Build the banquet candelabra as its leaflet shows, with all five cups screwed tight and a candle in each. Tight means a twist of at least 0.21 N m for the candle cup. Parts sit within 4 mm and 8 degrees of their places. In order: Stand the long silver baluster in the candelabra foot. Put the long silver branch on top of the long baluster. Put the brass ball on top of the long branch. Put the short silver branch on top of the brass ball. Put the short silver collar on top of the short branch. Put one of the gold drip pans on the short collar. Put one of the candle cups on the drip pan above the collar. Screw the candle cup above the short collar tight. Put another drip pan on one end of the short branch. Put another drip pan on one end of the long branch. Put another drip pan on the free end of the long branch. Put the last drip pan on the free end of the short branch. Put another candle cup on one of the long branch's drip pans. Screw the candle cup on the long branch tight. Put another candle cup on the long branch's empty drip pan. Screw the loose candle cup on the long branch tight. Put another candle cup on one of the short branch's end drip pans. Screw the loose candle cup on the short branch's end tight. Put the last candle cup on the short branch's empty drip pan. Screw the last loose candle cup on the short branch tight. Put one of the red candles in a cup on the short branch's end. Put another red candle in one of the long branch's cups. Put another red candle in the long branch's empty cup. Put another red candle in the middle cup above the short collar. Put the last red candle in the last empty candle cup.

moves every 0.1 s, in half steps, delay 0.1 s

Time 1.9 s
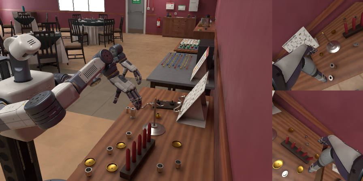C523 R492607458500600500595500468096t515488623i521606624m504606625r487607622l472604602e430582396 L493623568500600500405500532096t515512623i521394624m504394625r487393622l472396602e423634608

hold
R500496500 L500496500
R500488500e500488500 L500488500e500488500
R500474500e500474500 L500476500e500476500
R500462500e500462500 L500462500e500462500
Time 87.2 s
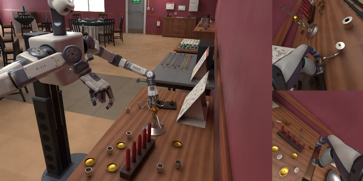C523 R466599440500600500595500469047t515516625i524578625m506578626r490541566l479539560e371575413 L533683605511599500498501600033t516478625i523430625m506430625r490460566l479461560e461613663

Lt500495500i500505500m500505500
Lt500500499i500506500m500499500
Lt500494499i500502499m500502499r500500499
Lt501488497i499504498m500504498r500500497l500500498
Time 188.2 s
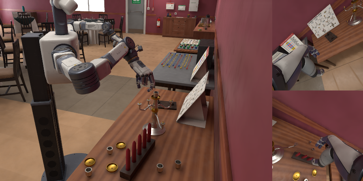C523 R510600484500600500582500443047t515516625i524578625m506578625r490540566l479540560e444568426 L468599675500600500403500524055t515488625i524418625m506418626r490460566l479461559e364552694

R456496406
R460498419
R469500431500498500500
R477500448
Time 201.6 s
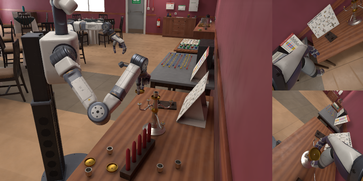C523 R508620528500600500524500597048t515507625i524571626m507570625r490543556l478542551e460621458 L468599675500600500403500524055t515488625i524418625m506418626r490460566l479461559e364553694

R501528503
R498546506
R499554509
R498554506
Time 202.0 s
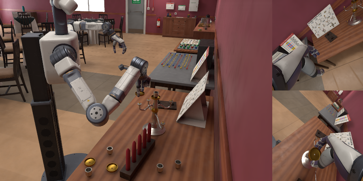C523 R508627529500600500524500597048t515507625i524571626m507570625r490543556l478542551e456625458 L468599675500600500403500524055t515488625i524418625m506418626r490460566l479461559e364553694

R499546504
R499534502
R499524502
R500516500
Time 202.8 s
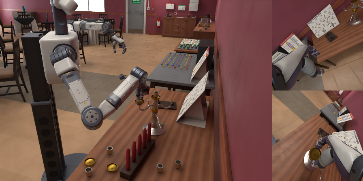C523 R508638530500600500524500597048t515508625i524571626m507570625r490543556l478542551e452628458 L468599675500600500403500524055t515488625i524418625m506418626r490460566l479461559e364553694

hold
hold
R500504500
R500510500
R500510500
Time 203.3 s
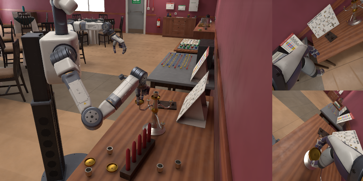C523 R508639530500600500524500597048t515508625i524571626m507570625r490543556l478542551e452628458 L468599675500600500403500524055t515488625i524418625m506418626r490460566l479461559e364553694

R500508500t500513499i500494499m499494498
Rt500504500i500498500m500498500
Rt500499500i500501500m500501500
Rt500497500i499504500m501503500
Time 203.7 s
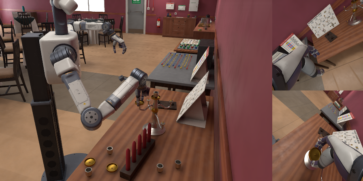C523 R508640530500600500524500597050t515506625i524571626m506571626r490543556l478542551e451628458 L468599675500600500403500524055t515488625i524418625m506418626r490460566l479461559e364553694

Rt500495500i500505500m500505500
Rt500488499i500520499m500521499r500498503l500499504
Rt500492500i500517500m500518500r500498506l500499503
Rt500499500m500512500r500499504l501498506
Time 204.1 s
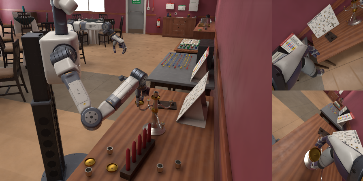C523 R508640530500600500524500597077t515496624i524588626m507588625r490541559l478541553e451628458 L468599675500600500403500524055t515488625i524418625m506418626r490460566l479461559e364553694

R498498499t500506500i500502500m500502500r500500502l501499503
R498486499r500500502l500500503
R498474499l500500502
R493466503t500501500r500500502
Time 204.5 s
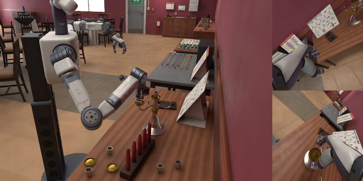C523 R508637530500600500524500597073t515502624i524590626m507591626r490541562l478540557e452627457 L468599675500600500403500524055t515488625i524418625m506418626r490460566l479461559e364553694

R486466503500502500500r500500502
R470464495r500500502l501500501e500496493
R457464481500504500500r500500502l501500501
R446476459500506500500
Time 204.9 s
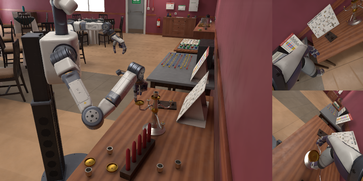C523 R502630528500600500526500597073t515503624i524590626m507591626r490541565l479539559e452626455 L468599675500600500403500524055t515488625i524418625m506418626r490460566l479461559e364553694

R439492436499506502500t500495500i500506500m500505500r500499501
R437512418499508502500r500499501e403490433
R441526408500510500500e381494440
R446536407500512500500e371498455
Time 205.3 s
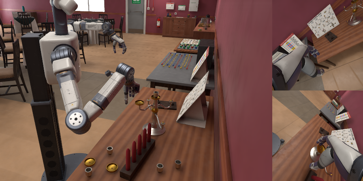C523 R490631512501600501532499595083t515498624i524596626m507595626r490540566l479539559e432624442 L468599675500600500403500524055t515488625i524418625m506418626r490460566l479461559e364553694

R452540406499514502500e371506477
R456548406499516502500e373516500
R459552406499516502500
R464556406499518502500
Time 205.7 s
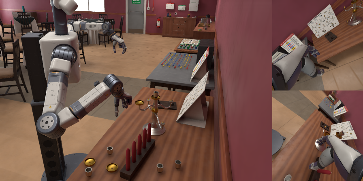C523 R480640493500600501542499591083t515497624i524596626m507595626r490540566l479539559e405627441 L468599675500600500403500524055t515488625i524418625m506418626r490460566l479461559e364553694

R466560406499518502500
R470564408497518501500
R474566409497516501500
R477572408500514500500
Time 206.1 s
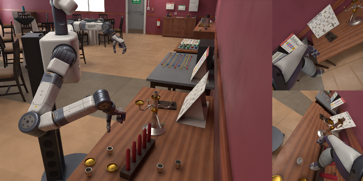C523 R474653473500600500553500585084t515497624i524596626m507595626r490540566l479539559e387628447 L468599675500600500403500524055t515488625i524418625m506418626r490460566l479461559e364553694

R482574411500512500500
R489578416497512501500
R494578422497510501500
R503574435500508500500
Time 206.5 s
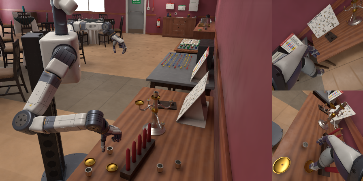C523 R471669455500600500560500580084t515497624i524596626m507595626r490540566l479539559e381629450 L468599675500600500403500524055t515488625i524418625m506418626r490460566l479461559e364553694

R510568449500506500500
R513556466
R514544478497502501500
R509534489
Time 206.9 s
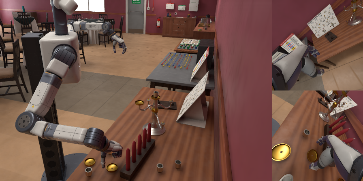C523 R473681447499600500563500578084t515497624i524596626m507595626r490540566l479539559e385631451 L468599675500600500403500524055t515488625i524418625m506418626r490460566l479461559e364553694

R504528498
R500516500
R500506500
hold
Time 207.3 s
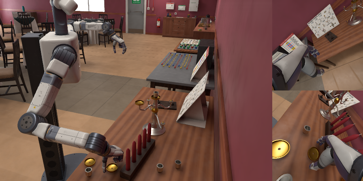C523 R474685447499600500563500578084t515497624i524596626m507595626r490540566l479539559e385632451 L468599675500600500403500524055t515488625i524418625m506418626r490460566l479461559e364553694

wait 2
R500508500
R502514501
R502516501501500498500
R500514500
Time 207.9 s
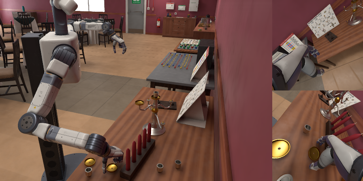C523 R474687447499600500563500578084t515497624i524596626m507595626r490540566l479539559e386633452 L468599675500600500403500524055t515488625i524418625m506418626r490460566l479461559e364553694

hold
R500504500
hold
Rt500505500i500496500m500495500
